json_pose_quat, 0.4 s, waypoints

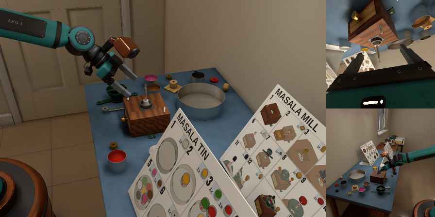R 662 -125 150, 61 -37 -70, 52 86 0, 104. Camera 364 -1056 747, 34 74 -58, 91 -41 1
{"arm": {"position": [0.662, -0.125, 0.150], "rotation": [0.375, 0.247, 0.888, -0.103], "gripper": 0.104}}

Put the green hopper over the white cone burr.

{"arm": {"position": [0.640, -0.033, 0.136], "rotation": [0.363, 0.009, 0.932, -0.004]}}
